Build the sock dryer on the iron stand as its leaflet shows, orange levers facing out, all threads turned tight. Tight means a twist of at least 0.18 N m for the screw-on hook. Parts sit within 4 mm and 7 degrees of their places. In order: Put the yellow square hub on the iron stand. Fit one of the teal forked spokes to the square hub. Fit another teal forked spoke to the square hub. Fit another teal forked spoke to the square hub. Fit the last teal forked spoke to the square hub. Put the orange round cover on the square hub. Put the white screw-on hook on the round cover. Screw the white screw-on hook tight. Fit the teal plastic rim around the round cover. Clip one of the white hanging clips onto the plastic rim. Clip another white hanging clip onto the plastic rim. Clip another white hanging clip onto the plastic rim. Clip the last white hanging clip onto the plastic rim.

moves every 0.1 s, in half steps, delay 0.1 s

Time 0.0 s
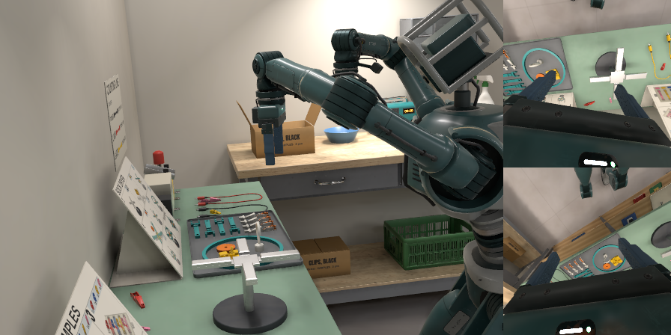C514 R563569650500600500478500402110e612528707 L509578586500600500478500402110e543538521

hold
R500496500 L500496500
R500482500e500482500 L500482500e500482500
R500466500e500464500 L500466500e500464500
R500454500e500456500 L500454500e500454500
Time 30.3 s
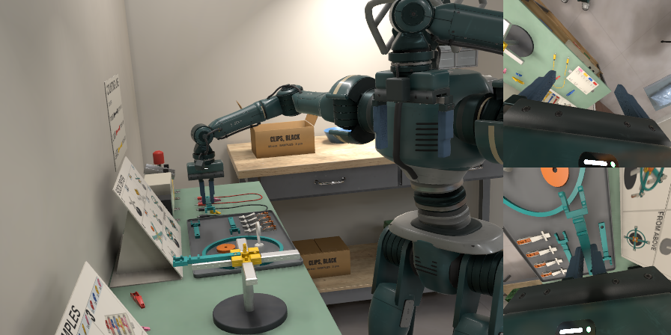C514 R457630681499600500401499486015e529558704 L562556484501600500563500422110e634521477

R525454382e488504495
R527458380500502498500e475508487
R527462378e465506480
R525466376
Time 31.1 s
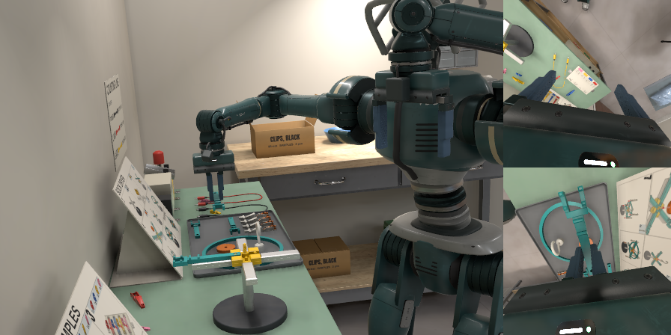C514 R469615632500600500401500487015e515558696 L562555484501600500563500422110e634521477

R525476376500502500500
R525480376
R525482376e437490412 Le498500500
R527484376498500500500e442484401
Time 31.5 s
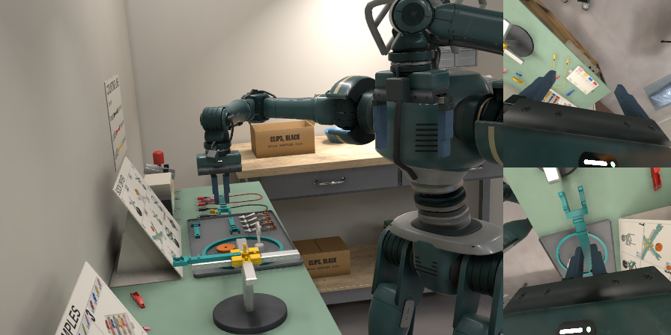C514 R475610605500600501401500488015e500558680 L562556484501600500563500422110e634521477

R525486374e450482399
R527490374e458484392
R527492374
R525496374498502500500
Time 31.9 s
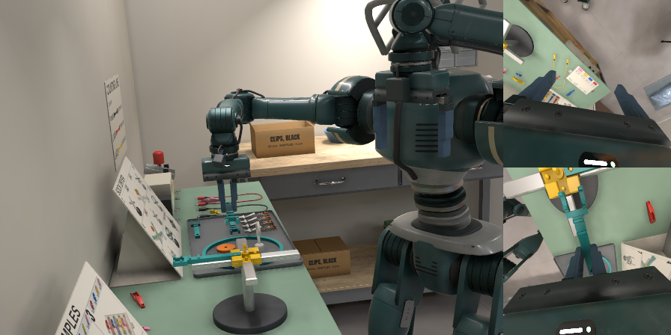C514 R481607578500600501401500488015e488555657 L562556484501600500563500422110e634522477

R527500374
R527506374
R525516376
R521532387
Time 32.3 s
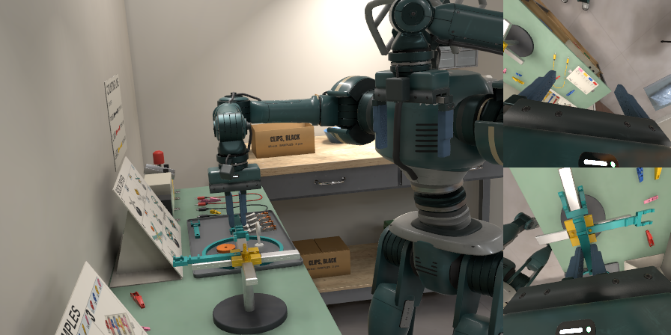C514 R487608551500600501401500489015e485554631 L562555484501600500563500422110e634522477

R518546403
R512552439
R504548474
R498530496
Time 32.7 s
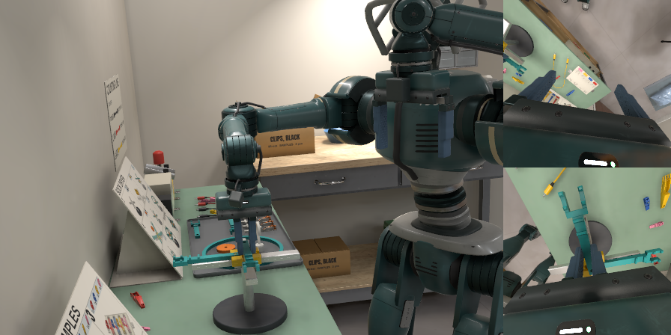C514 R491618533500600500401500489015e489559610 L562556484501600500563500422110e634522477

hold
hold
hold
hold
hold
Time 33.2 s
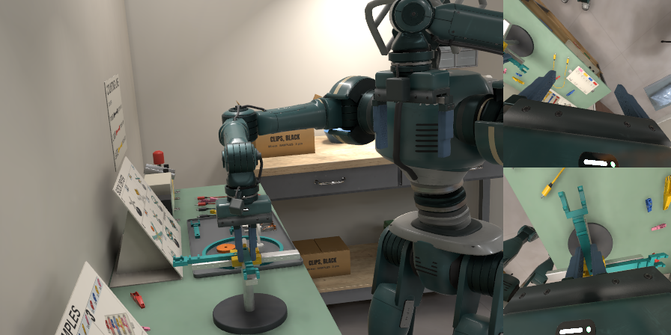C514 R491619534500600500401500489015e489560610 L562556484501600500563500422110e634522477

hold
R502508502500502500500
R504514504
R502518504500502498500
R500516500
R500514500
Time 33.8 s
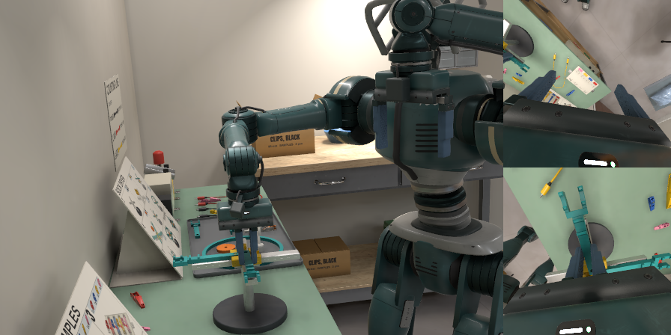C514 R492622534500600500400500490015e489561610 L562556484501600500563500422110e634522477

R500510500
R500506500
hold
hold
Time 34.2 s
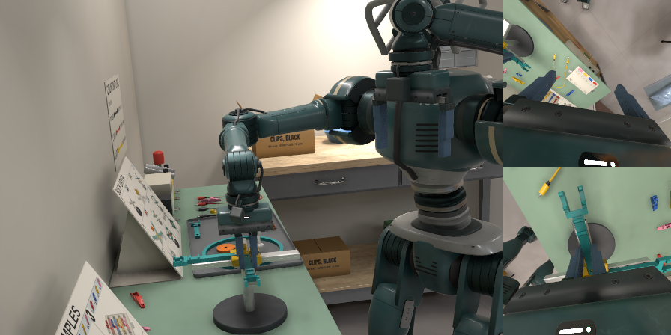C514 R491624534501600500400501491015e489562610 L562556484501600500563500422110e634522477

R500500500
hold
hold
hold
R500500500500500500514
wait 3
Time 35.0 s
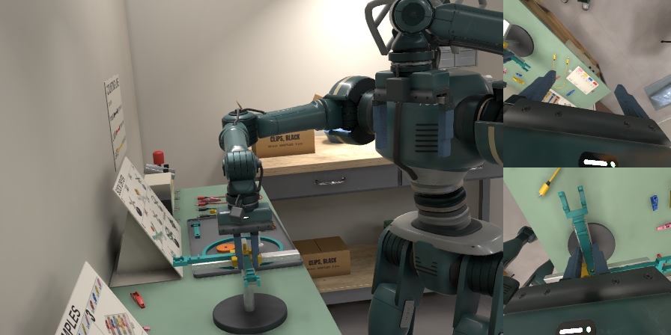C514 R491624534501600500400501491024e489562610 L562556484501600500563500422110e634522477

R500494500
R500476500
R497456512500500500496
R487442545
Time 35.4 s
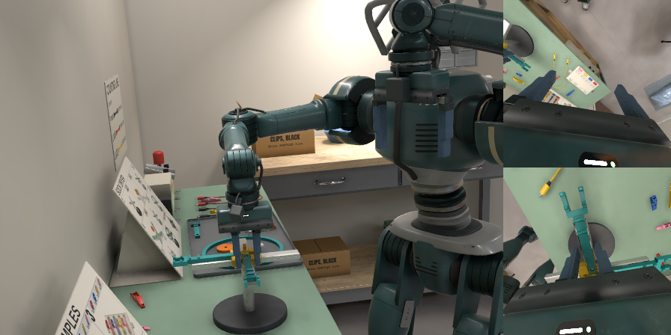C514 R491620534501600500400501490029e488560612 L562556484501600500563500422110e634522477

R477444579
R470464606500498500500
R467486620
R465500624
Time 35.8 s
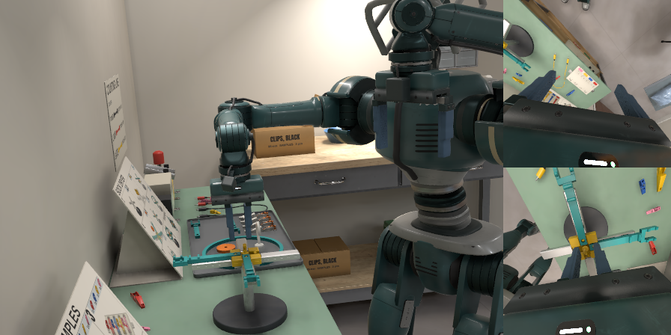C514 R486611552500600500401500490025e485557633 L562556484501600500563500422110e634522477

R465506624
R465512624
R465516624500498500500
R467518624
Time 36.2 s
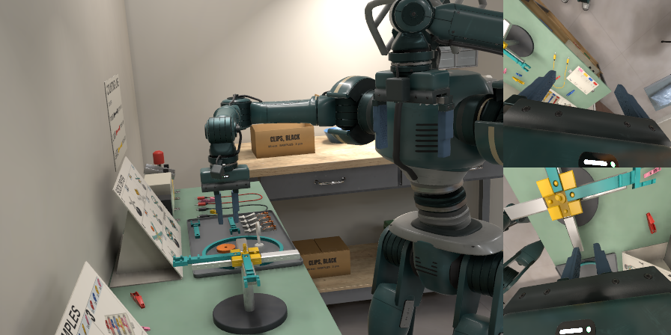C514 R479612576501600499401501490025e487558652 L562556484501600500563500422110e634522477

R467520622502498500500
R467522622
R465524622
R465526620
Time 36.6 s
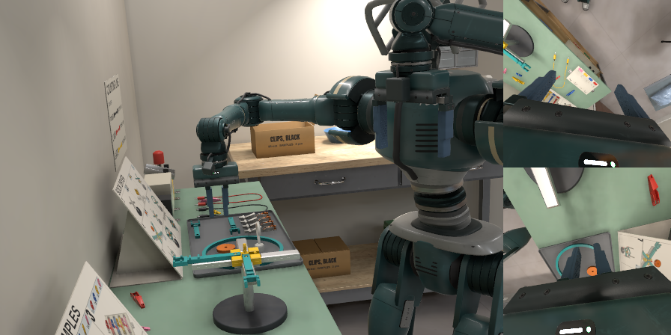C514 R471616602500600499401500488025e496559675 L562556484501600500563500422110e634522477

R467528620
R467528620
R467528620502498500500
R467530620
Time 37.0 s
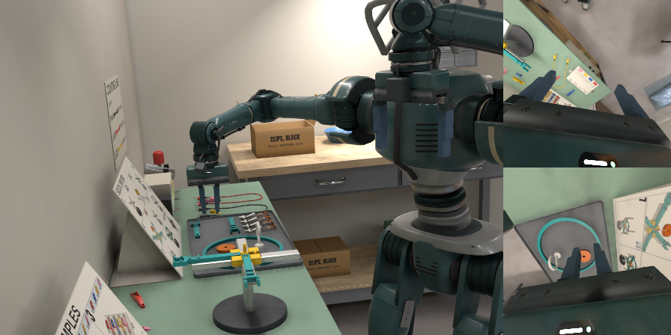C514 R463622628500600499401500488025e508559690 L562556484501600500563500422110e634522477

R467534618
R467534618e534502526 Le502500500
R467536618500498500500
R467536616
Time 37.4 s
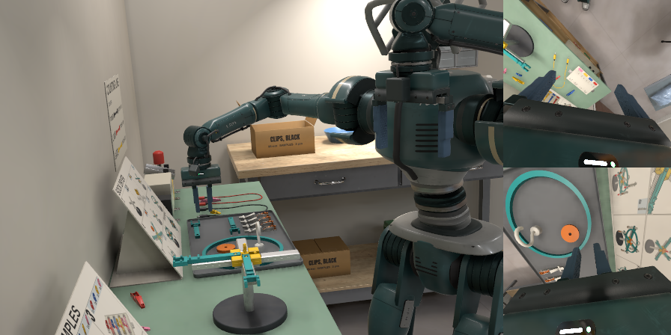C514 R455630658500600500401500487025e518559698 L562556484500600500563500422110e634522477

R469540618
R467542616
R468546612500498500500
R470548604
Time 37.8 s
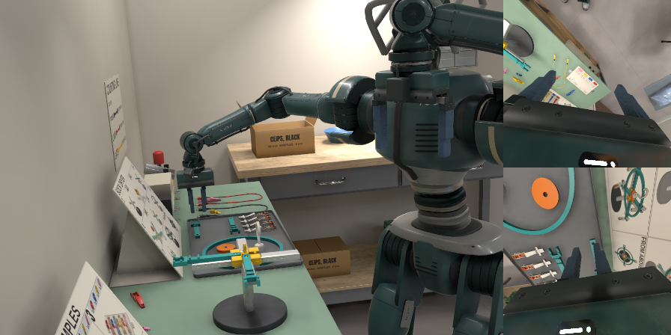C514 R448638680500600500401500487025e518559698 L562556484500600500563500422110e634522477

R473550588
R483546555
R491536525
R496520506
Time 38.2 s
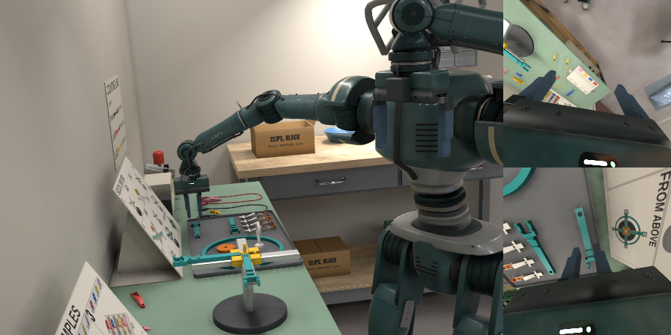C514 R443648699500600499401500486025e511561693 L562555484500600500563500422110e634522477

hold
R500500500
hold
hold
hold
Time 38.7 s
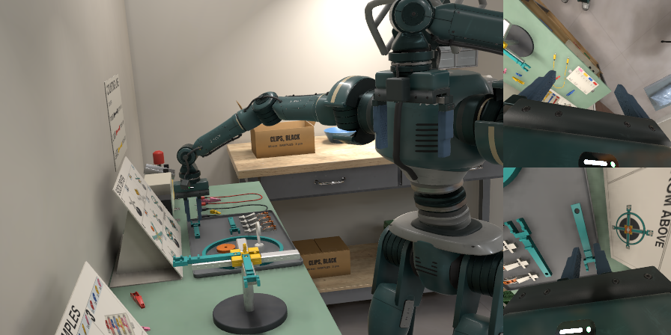C514 R442651699500600500401500486025e510562691 L562556484501600500563500422110e634522477

hold
R504516498
R506530496
R504534496
R502528500
R500522500
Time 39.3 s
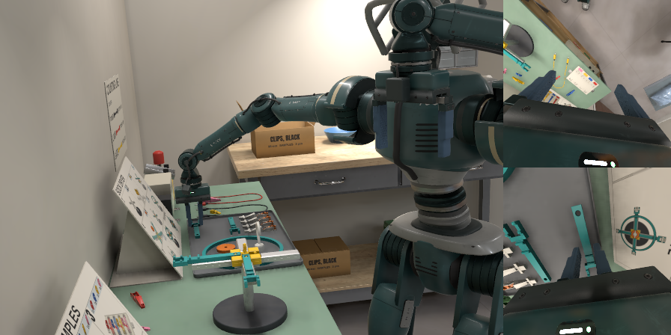C514 R443656699500600500401500486025e509563690 L562556484501600500563500422110e634522477

R500516500
hold
R500502500
hold
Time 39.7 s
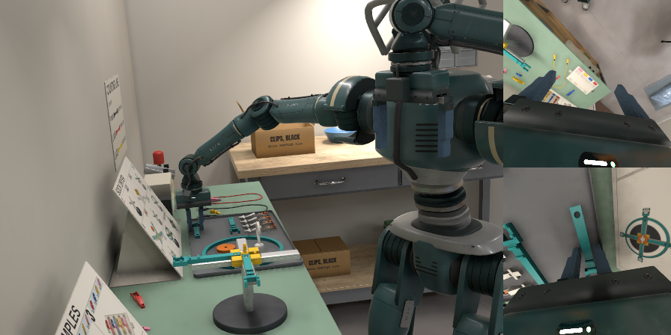C514 R443659699500600500401500486025e507564688 L562556484501600500563500422110e634522477

hold
R500500500500500500475
hold
hold
hold
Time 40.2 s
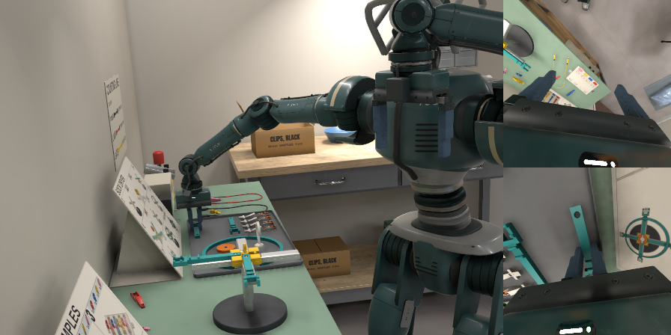C514 R443659699500600500401500486015e507564688 L562556484501600500563500422110e634522477

R500498500
R500482500
R502462498
R507438488500504500500
R514420471500510500500
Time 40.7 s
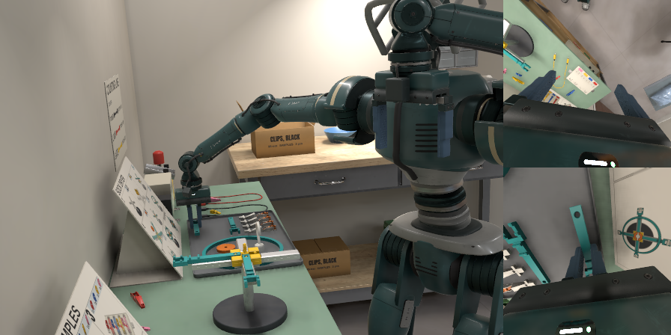C514 R443655699500600500401500486015e509563690 L562556484501600500563500422110e634522477

R525416444500520500500
R536420422500530500500e554488541
R543430407500534500500e546496531
R546442399500534500500e531500520
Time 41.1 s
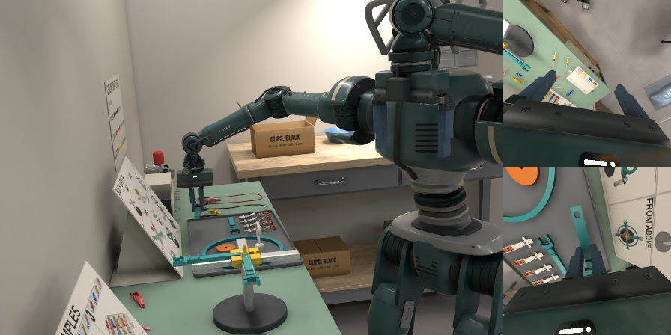C514 R449636685499600500400499503015e523558701 L562556484501600500563500422110e634522477

R548452395500534500500
R550458391500534498500
R550462389500534498500
R550466387498534498500
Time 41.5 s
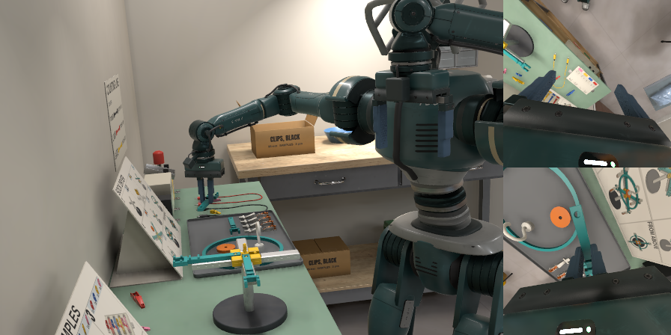C514 R459626666499600501403499525015e525558702 L562555484501600500563500422110e634522477

R552470387498534498500
R552472387498532498500
R551476385500532500500
R551478385500534500500
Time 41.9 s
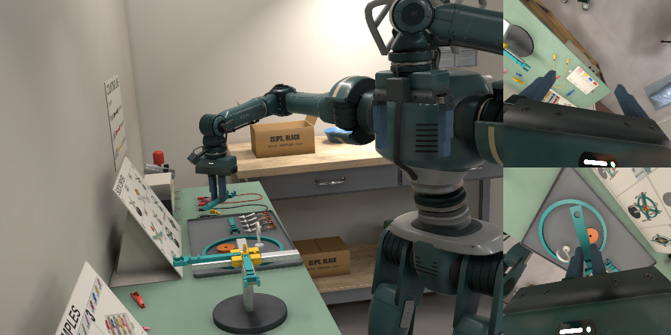C514 R470619642499600500412499548015e520557699 L562556484501600500563500422110e634522477

R552480387498534500500
R552482387498534498500
R551484385498534498500e430500428 Le502500500
R549486385498534500500
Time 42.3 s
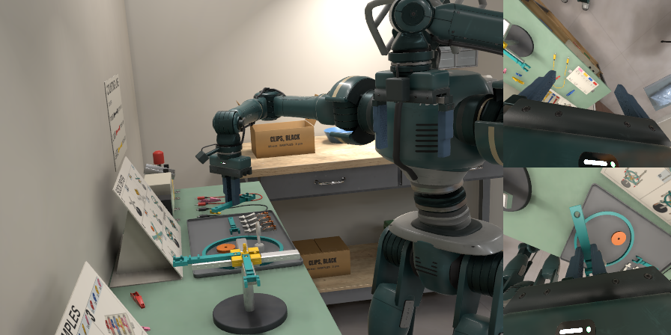C514 R481614617500600500427499568015e507559689 L562555484501600500563500422110e634522477

R549486385498534502500
R551490385498536500500
R551494385498536498500
R549496385498536498500
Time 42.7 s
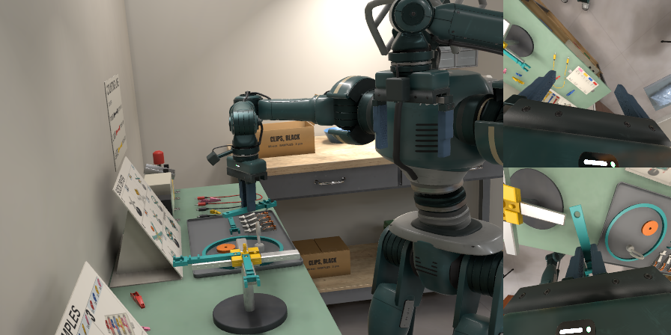C514 R494611589499600501449499586015e490559662 L562555484501600500563500422110e634521477

R549500385498536500500e465496376
R550506387498538500500e477496373
R548516393498540500500e489502380
R543526405498536500500
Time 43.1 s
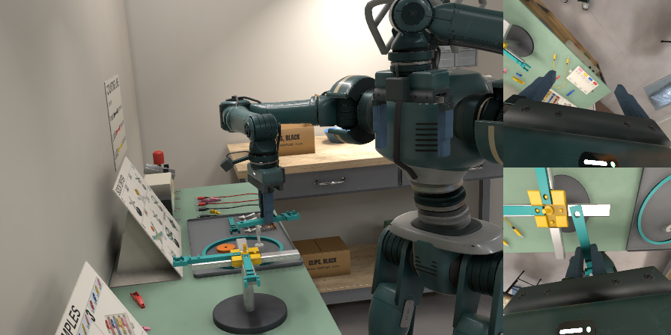C514 R506612565500600501474499597015e485558635 L562556484501600500563500422110e634521477

R526534438498524500500
R512536471
R504524492
R500508498500500500500
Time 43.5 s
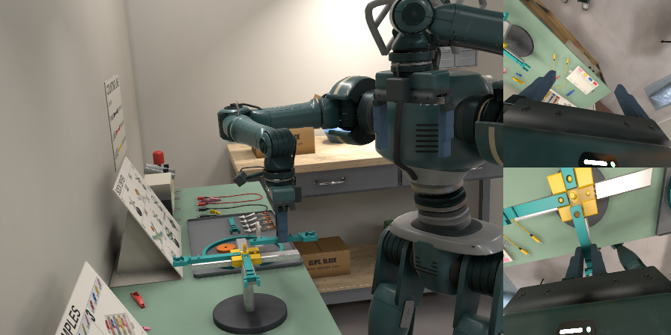C514 R511618554500600500489500599015e485561626 L562556484501600500563500422110e634522477

hold
R500500500
hold
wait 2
R498508502
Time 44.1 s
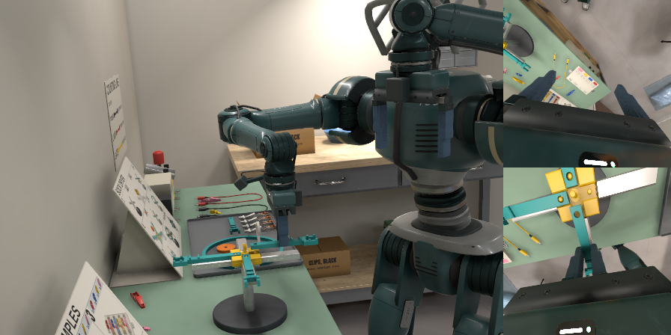C514 R511619553500600500489500599015e485562625 L562556484501600500563500422110e634522477

R498516502500502500500
R498518502
R498516500
R498514500
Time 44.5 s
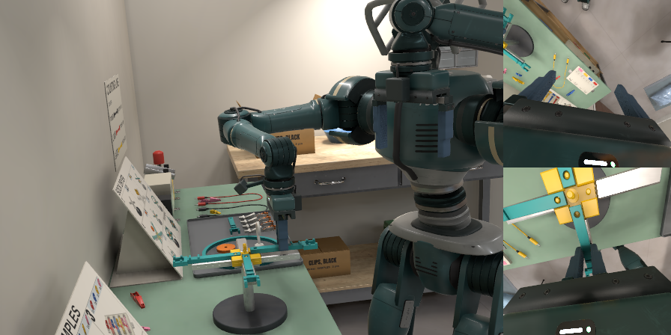C514 R511623554500600500490500599015e485563626 L562556484501600500563500422110e634522477

R500510500
R500506500
hold
hold
R500500500
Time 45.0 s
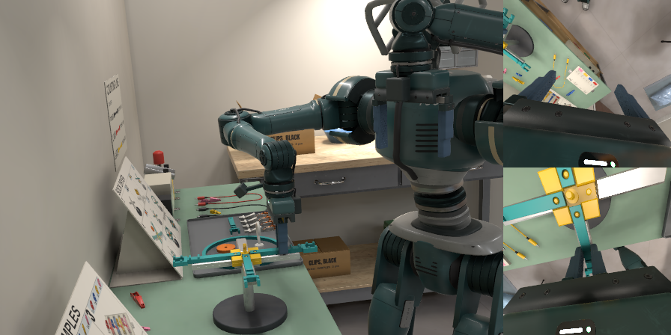C514 R510624554500600500490500599015e485564626 L562556484501600500563500422110e634522477

hold
hold
hold
R500500500500500500514
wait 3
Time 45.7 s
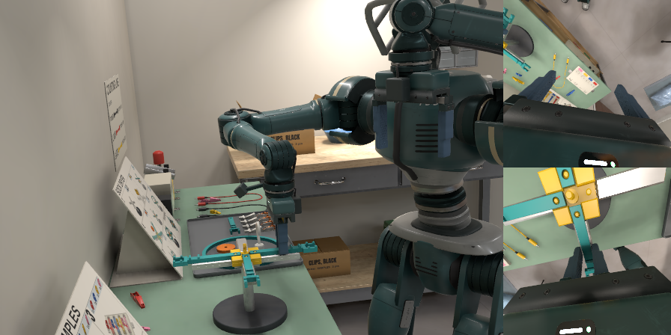C514 R510624554500600500490500599028e485564626 L562556484501600500563500422110e634522477

R500494500
R500476502
R497464518500506500496
R485466559500520502500
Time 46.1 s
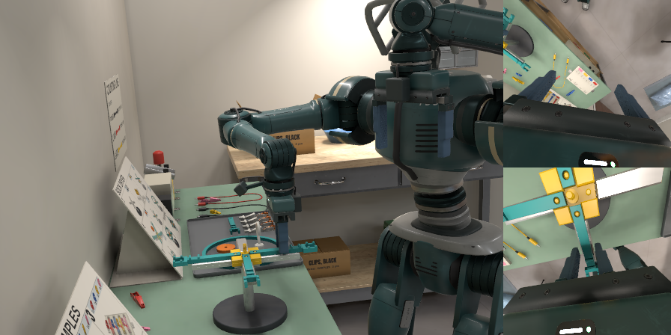C514 R510620554500600500490500600028e485562627 L562556484501600500563500422110e634522477

R478478599500532500500
R473488620498538500500
R471496624500538500500
R471500626500536500500
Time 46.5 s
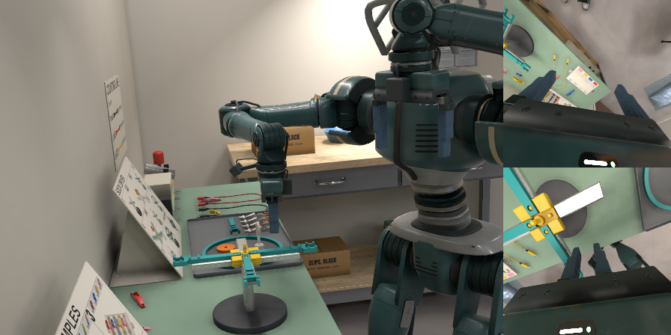C514 R505616575500600499514501599025e487561653 L562555484501600500563500422110e634522477

R471504626502534500500
R471506628502534500500
R471506628502534500500
R471508626500534500500
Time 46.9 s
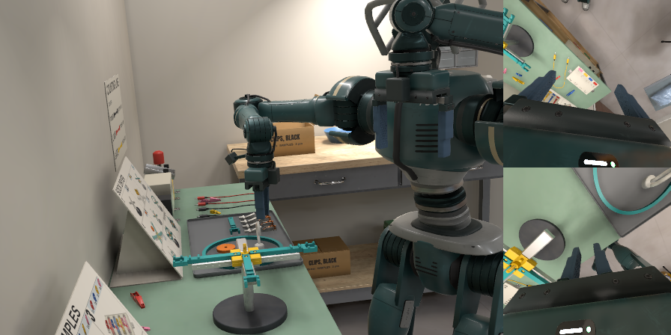C514 R499617599500600499536501593025e497560676 L562556484501600500563500422110e634522477

R471510624500534500500
R471510624502534500500
R471512624502532500500e602494570 Le502500500
R473516626502532500500e599498556
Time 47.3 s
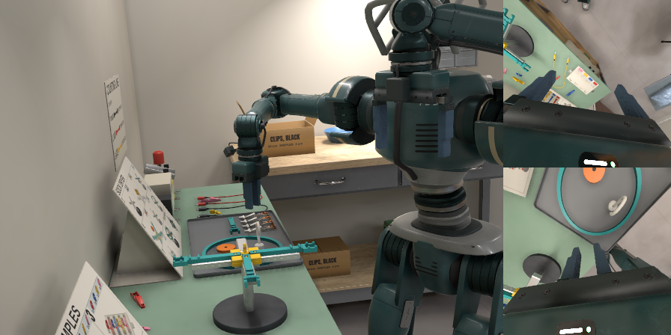C514 R492619626500600499559501581025e518558698 L562555484501600500563500422110e634522477

R471518624500532500500e591498543
R471520624500534500500
R471520622500534500500
R473524624502534500500
